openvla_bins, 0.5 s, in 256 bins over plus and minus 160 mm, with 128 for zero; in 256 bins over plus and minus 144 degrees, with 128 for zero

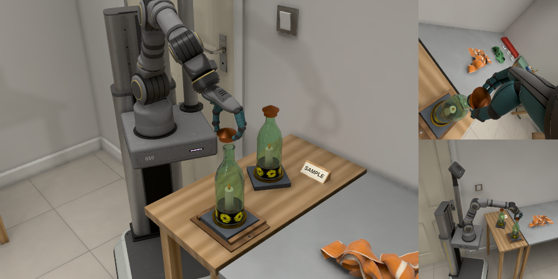R 47 -16 1025, 4 87 50, 78 29 -55, 42, tips 13 4 104, 20 59 105, 5 59 105. Base. Camera 774, -4 -87 -50

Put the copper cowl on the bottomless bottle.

129 130 129 127 128 128 87 128 128 128 128 128 128 128 128 128 128 128 128
